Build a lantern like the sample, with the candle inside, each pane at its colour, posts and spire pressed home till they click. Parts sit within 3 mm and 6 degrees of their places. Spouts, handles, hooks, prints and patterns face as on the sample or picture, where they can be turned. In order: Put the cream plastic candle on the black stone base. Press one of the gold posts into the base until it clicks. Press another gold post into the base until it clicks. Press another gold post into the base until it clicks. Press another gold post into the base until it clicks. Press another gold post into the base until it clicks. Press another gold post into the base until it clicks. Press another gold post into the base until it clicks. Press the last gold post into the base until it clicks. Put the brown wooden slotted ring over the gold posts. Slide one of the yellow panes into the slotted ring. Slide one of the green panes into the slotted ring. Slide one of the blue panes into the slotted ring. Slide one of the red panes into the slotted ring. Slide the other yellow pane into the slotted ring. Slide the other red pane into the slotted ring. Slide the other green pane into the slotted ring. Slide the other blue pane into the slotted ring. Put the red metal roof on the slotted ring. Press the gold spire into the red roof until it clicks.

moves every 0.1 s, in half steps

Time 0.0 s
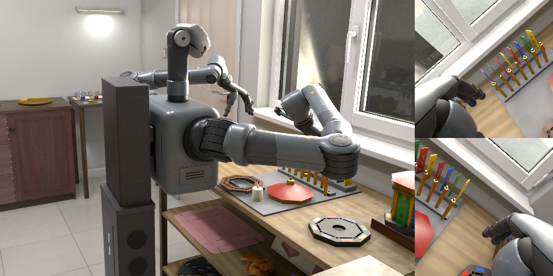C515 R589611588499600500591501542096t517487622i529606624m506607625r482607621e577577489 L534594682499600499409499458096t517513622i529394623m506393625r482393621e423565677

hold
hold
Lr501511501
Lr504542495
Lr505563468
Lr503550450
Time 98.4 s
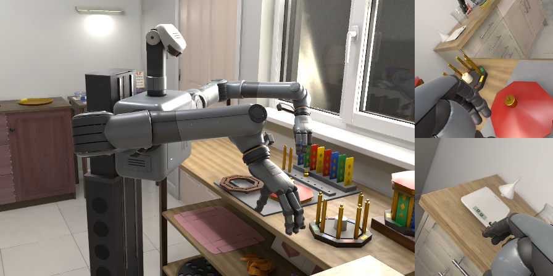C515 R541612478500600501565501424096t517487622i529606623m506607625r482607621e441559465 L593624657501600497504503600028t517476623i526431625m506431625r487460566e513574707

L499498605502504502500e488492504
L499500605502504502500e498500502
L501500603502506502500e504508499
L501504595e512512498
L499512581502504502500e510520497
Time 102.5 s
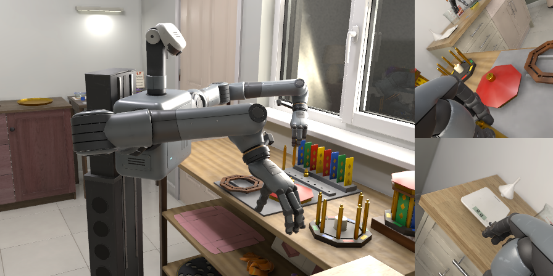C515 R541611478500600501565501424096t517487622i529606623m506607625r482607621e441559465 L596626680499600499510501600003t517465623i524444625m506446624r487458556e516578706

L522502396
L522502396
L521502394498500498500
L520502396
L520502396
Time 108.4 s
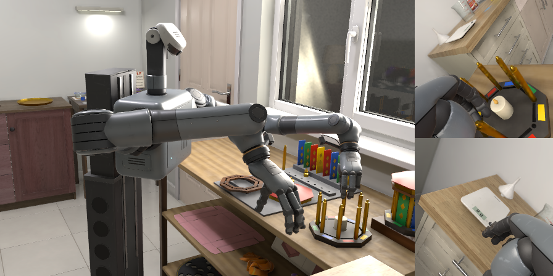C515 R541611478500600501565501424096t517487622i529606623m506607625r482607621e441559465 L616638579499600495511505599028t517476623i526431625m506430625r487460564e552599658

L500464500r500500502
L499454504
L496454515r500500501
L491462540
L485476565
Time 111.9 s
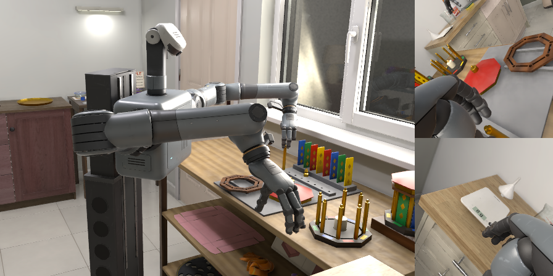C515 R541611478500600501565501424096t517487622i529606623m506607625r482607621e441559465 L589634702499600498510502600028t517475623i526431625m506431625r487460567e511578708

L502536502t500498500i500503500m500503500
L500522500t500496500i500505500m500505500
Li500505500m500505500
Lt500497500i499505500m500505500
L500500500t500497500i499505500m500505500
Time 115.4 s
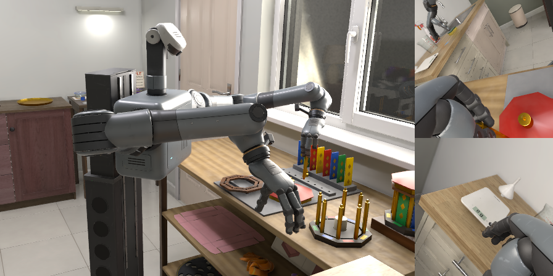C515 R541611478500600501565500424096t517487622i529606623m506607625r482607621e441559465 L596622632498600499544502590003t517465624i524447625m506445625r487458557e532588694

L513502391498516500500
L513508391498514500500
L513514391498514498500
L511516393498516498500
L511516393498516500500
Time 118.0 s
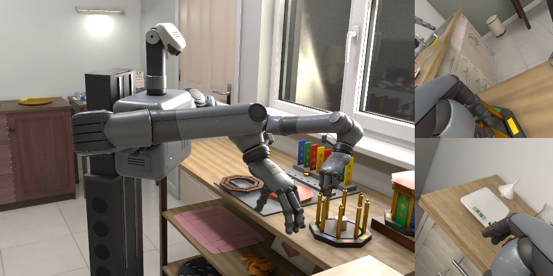C515 R541611478500600501565500424096t517487622i529606623m506607625r482607621e441559465 L601638579502600497568501574001t517465623i524447624m506446624r486457557e554599653

L500530502
L500530502500500502500t504471487
hold
hold
L502510502
L502494502
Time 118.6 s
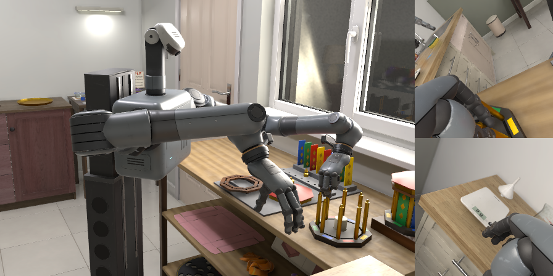C515 R541611478500600501565500424096t517487622i529606623m506607625r482607621e441559465 L601639579502600496568501573001t517465623i524448624m506446624r486457557e553599653

L502490502
L500492500
Li499515493m500515492
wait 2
L498496500t502477491i499512495m500512494
L498498500t501492498i500504499m500504499
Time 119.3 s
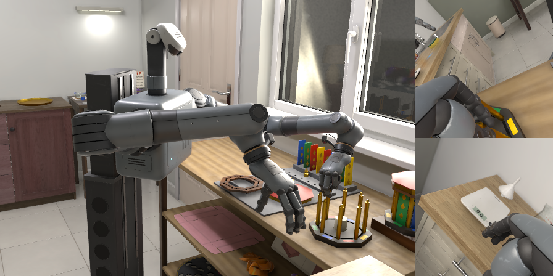C515 R542611478500600501565501424096t517487622i529606623m506607625r482607621e441559465 L602638579501600497568502573002t517465623i524448624m506445624r486457557e553599653

Lt500501500i500499500m500499500
Lt500501500m500499500
L500500500t500501499i500498499m500498499
Lt500501499m500498499
Lt500504500i501492500m500493500r500501501
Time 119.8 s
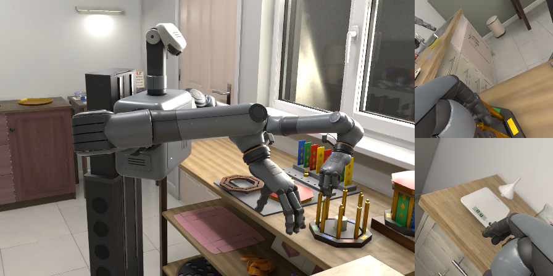C515 R542611478500600501565501424096t517487622i529606623m506607625r482607621e441559465 L602638579501600497568502574007t517468623i524445624m506443624r486457557e554599653

Lt500511500i501487500m500488500r500501505
Lt500509500i501487500r500503507
Lt500504500r500502507
L500498500i500497500
L498482500r500500503
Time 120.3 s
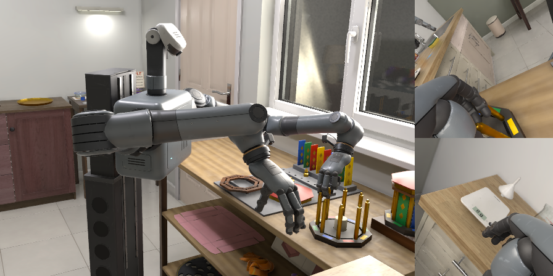C515 R541611478500600501565501424096t517487622i529606623m506607625r482607621e441559465 L602638579501600497568501573029t517476623i526431624m506431624r487460565e554599653

L498462500t500502500i500497500m500497500
L498450502t499508500i501492500m500491500
L497446507
L487462520500502500500m500495500
L477480538500504502500t500502500
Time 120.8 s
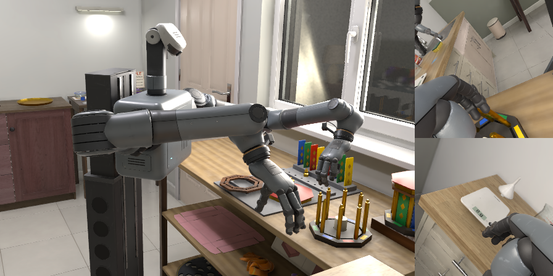C515 R541611478500600501565501424096t517487622i529606623m506607625r482607621e441559465 L600627581502600497568501573044t516483623i526423624m506422624r487460567e554595655

L464496562500506502500
L455504579500508500500e469504581
L446512590502508500500
L444518591502508502500
L444524591500508502500
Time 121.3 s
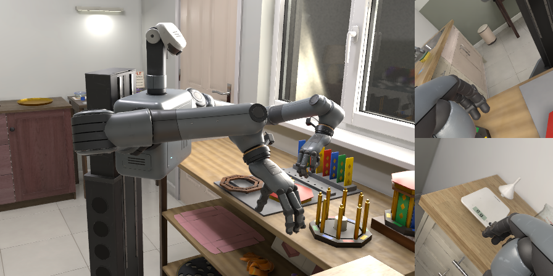C515 R541611478500600501565501424096t517487622i529606623m506607625r482607621e441559465 L588628602501600498573501569045t516484623i526423624m506422624r487460567e545597676

L444524591500510502500
L444524591502510502500
L444522591502508502500
L444522591500508502500
L445524593500508502500e430460562
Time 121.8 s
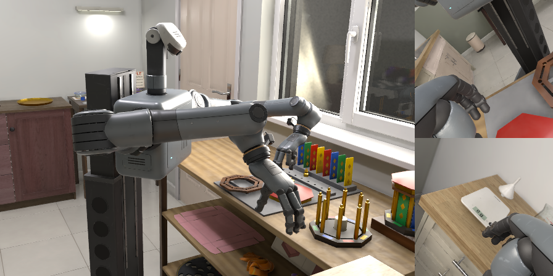C515 R541611478500600501565501424096t517487622i529606623m506607625r482607621e441559465 L573634627501600497578501563045t516484623i526423624m506422624r487460567e528593697

L447526592502508502500e429448557
L446526590502510502500e432442546
L446528590502510502500e435432538
L448532588502508502500e437420527
L449534582502508502500e446434518
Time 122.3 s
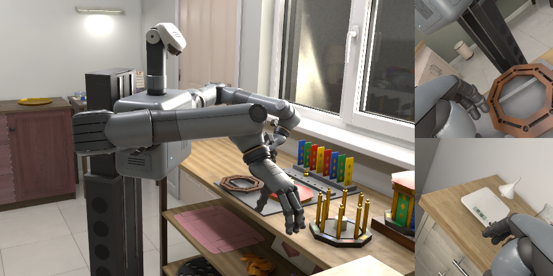C515 R541612478500600501565501424096t517487622i529606623m506607625r482607621e441559465 L559642652500600498582501557045t516484623i526423624m506422624r487460567e509576709

L456536571502508502500e452484515
L469538551502506502500e464518513
L484536529
R500500500 L493520511500502502500
L498508502
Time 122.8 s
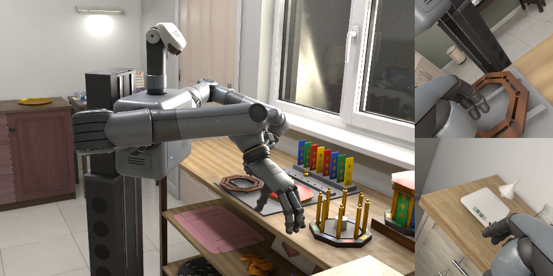C515 R541611478500600501565501424096t517487622i529606623m506607625r482607621e441559465 L552650664499600499585501553045t516484623i526423624m506422624r487460567e501575711

hold
hold
L498520502
L498542502502500500500
L500546502
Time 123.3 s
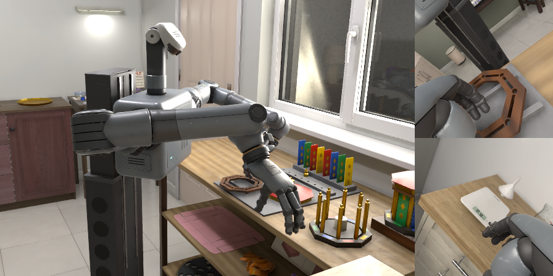C515 R541611478500600501565501424096t517487622i529606623m506607625r482607621e441559465 L551655664499600499585501552045t516484623i526423624m506422624r487460567e502577711

L502538500t500497500i500502500m500502500
L500522500t500495500i500504500m500505500
L498508500
Lt500496500i500503500m500505500
L500500500t500496500i500503500m500505500
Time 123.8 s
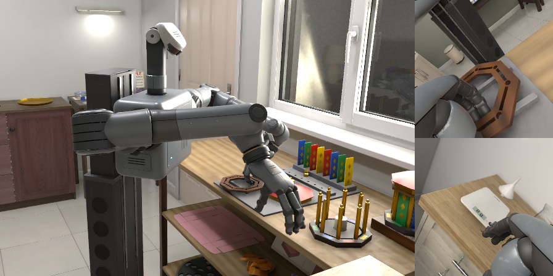C515 R541611478500600501565501424096t517487622i529606623m506607625r482607621e441559465 L551660664499600500585501552036t516479623i526427624m506427624r487460567e503581711

Li500503500m500505500
Lt500496500i500503500m500505500
Lt500501500i500503501m500499500
Li500503501m500499500
Li500504500
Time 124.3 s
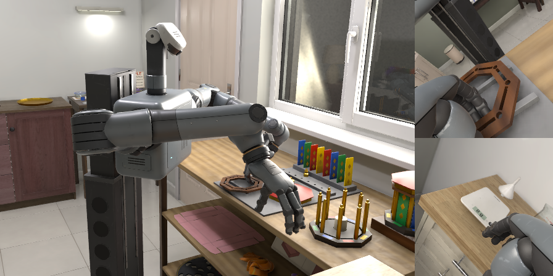C515 R541611478500600501565501424096t517487622i529606623m506607625r482607621e441559465 L552660664499600500585501552031t516478624i526431625m506430625r487460567e503581711

Lt501497500i500502500m500502500
Lt501489498i500504498m500505498r500500498
Lt502482496i499507498m500508497r500500497
L500498500t502481495i499509497m500508497r500500497
L500488500i499509498r500500497
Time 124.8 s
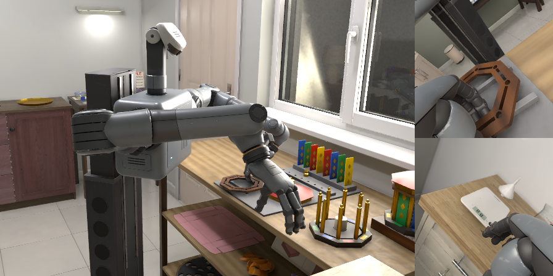C515 R541611478500600501565501424096t517487622i529606623m506607625r482607621e441559465 L552660664499600500585501552027t517476623i525432624m506432624r487460564e503581711

Re500502500 L500476500t501483496r500500497e500476500
L500472500m500508498r500500497
L498472498i499510498r500500497
L498482498
Lt502483496m500509497r500499497
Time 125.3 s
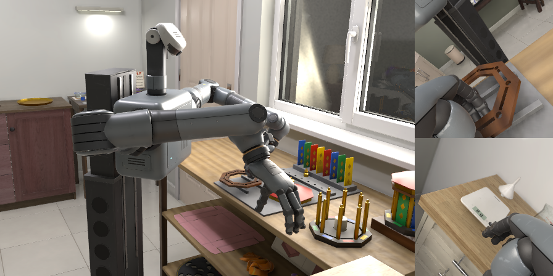C515 R541611478500600501565501424096t517487622i529606623m506607625r482607621e441559465 L551654664499600500585501552027t516475623i525432625m506431625r487460559e502576711

hold
hold
L507484491500496500500r500499499
L515468480498490500500
L529458460498484500500
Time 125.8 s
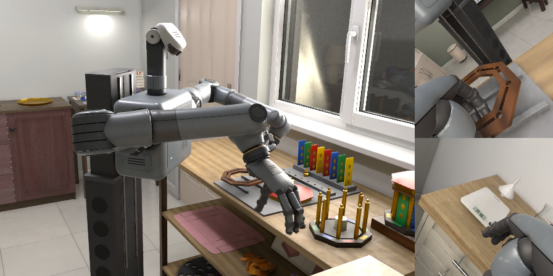C515 R541611478500600501565501424096t517487622i529606623m506607625r482607621e441559465 L553651662499600499583501555027t516475623i525432625m506432625r487458557e503575711

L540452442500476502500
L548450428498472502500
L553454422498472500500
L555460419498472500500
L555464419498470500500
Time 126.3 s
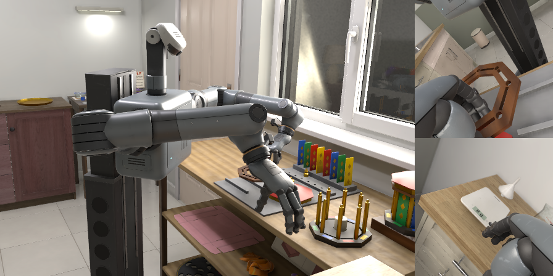C515 R541611478500600501565501424096t517487622i529606623m506607625r482607621e441559465 L566639642498600499568502574027t516476623i525432625m506432625r487458557e514583707

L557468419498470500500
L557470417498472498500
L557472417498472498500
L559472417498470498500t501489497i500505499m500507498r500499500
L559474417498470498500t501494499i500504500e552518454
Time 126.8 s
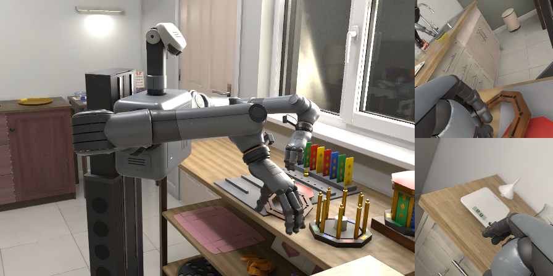C515 R541611478500600501565500424096t517487622i529606623m506607625r482607621e441559465 L581630620498600499546502589001t518459619i525442623m506441622r486458557e529592696

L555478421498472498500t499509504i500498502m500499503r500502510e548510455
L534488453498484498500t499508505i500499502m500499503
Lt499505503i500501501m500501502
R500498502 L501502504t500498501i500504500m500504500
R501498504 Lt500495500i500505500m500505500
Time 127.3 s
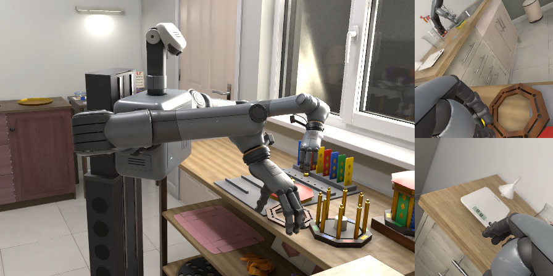C515 R541611478500600501565501424096t517487622i529606623m506607625r482607621e441559465 L589627609499600498534503594004t517464623i524443625m506443624r487460566e536594689

Li500505500m500504500
Lt500496500i500504500m500504500
Lt500498499i500501499m500500499
L499510494500504500500t500503500i500496500m500495500
L496526488502510502500t500514501i501486501m500485501
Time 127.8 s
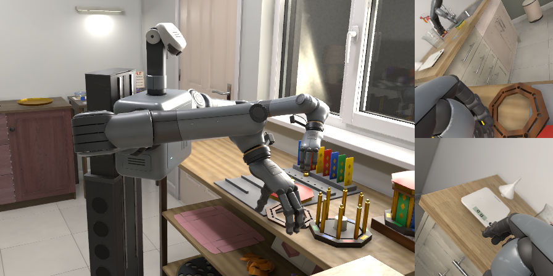C515 R542611478500600501565501424096t517487622i529606623m506607625r482607621e441559465 L589628609499600497535503594000t517460623i524446624m506445624r487460567e536594689

L497540482502520502500t500522501i502477501m500483501
L497550478504528501500t500520500i502483500m500482500
L497556478504530501500i501488499m500488500
L497554480504532501500
L496556484504532501500
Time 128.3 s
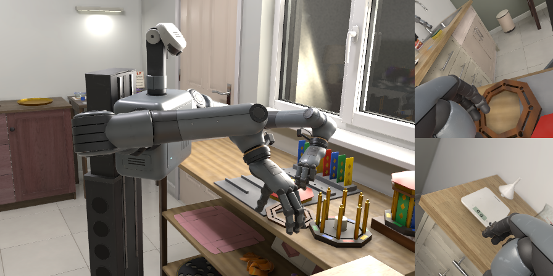C515 R542611478500600501565501424096t517487622i529606623m506607625r482607621e441559465 L588642604497600501557501582044t517483624i526423625m506423625r487460567e541601680

L498556486504530501500
L499550490504526501500
L499540496504520501500
L498524500
L500508500
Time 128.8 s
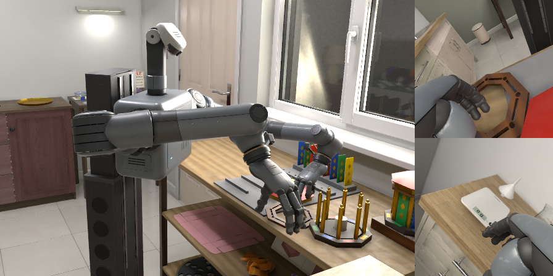C515 R542611478500600501565501424096t517487622i529606623m506607625r482607621e441559465 L587653601496600505573500569045t517484624i526422625m506422625r487460567e544605672

L500500500
hold
hold
hold
hold
L498522502500502500500
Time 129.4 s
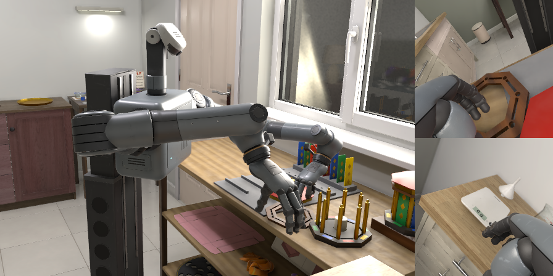C515 R542611478500600501565501424096t517487622i529606623m506607625r482607621e441559465 L587654601496600505573499569045t517484624i526422625m506422625r487460567e544605672

L499542504
L499546504
L500538502t500495500i500503500m500503500
L500522500t500493500i500505500m500505500
L498508500m500505500
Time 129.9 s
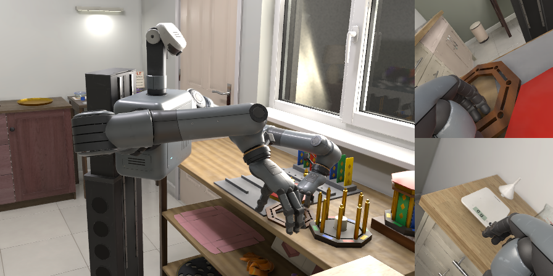C515 R542611478500600501565501424096t517487622i529606623m506607625r482607621e441559465 L587663602496600505573500568037t517479624i526425625m506426625r487460567e543608671

Lt500495500i500505500m500505500
Lt500496500i500505500m500505500
Lt500496500i500505500m500505500
Lt500501500i500501500m500505500
Lt500494498i500502499m500502499
Lt501486497i500505499m500504498r500500497
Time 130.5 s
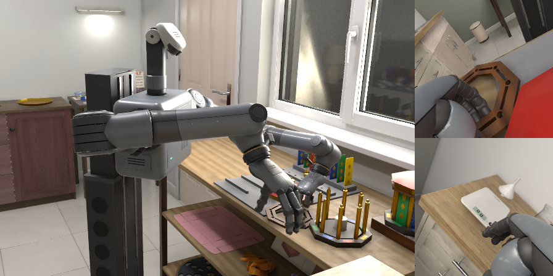C515 R542611478500600501565501424096t517487622i529606623m506607625r482607621e441559465 L587663602496600505573499568029t517476623i526430624m506431624r487460566e543608671

Lt502480495i499508498m500507497
Lr500500497
L500500500i499510498m500509497r500500497
L500490500r500500497
L500478498r500500497
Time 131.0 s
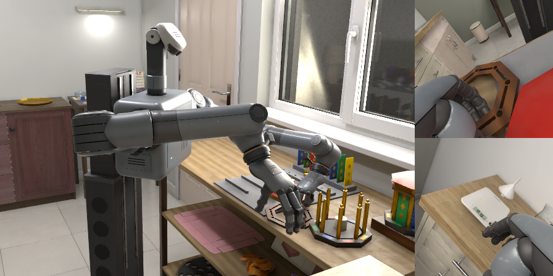C515 R542611478500600501565501424096t517487622i529606623m506607625r482607621e441559465 L587662602496600505573499568027t517474623i526430625m506430624r487460561e543608671

L502470498
L502470498r500499497
L500480500
L500492500
Lr500499498
hold
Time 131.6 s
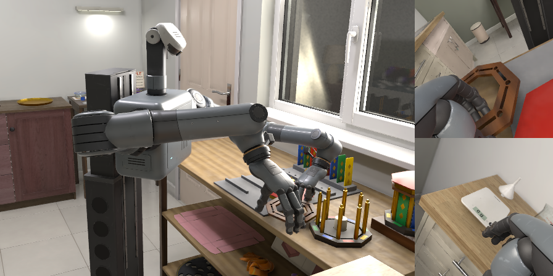C515 R542611478500600501565501424096t517487622i529606623m506607625r482607621e441559465 L587657602496600505573499568027t517474623i526430625m506430624r487458557e544606672

L500498500e501492504
L500482500498500500500
L500462500
L498450500
L498446500
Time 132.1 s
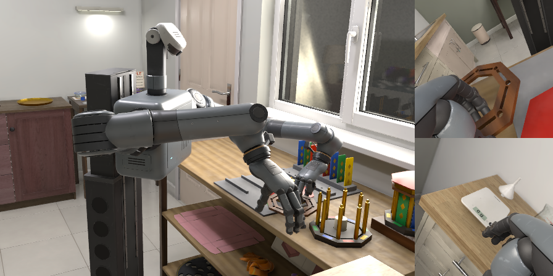C515 R542611478500600501565501424096t517487622i529606623m506607625r482607621e441559465 L587651602496600504573500568027t517474623i526430625m506430624r486458556e544603673

L500444500
L500442500
L500442500
L500442500
L500444498
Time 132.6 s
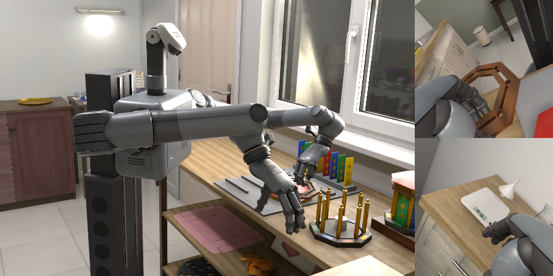C515 R542611478500600501565501424096t517487622i529606623m506607625r482607621e441559465 L587635602496600504573500568027t517474623i526430625m506430624r486458556e546598674

L501446496500498500500
L512456486498486500500
L525468476498472500500
L534478469498464500500
L535486465498464500500e508490489
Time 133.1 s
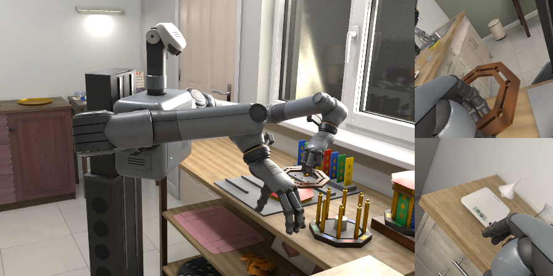C515 R542611478500600501565501424096t517487622i529606623m506607625r482607621e441559465 L592625597496600503560500580027t517474623i526430625m506430624r486458556e548595671

L537490462498464500500
L537492464498464498500
L537494464496464499500
L537496464496464499500
L537498462498464498500
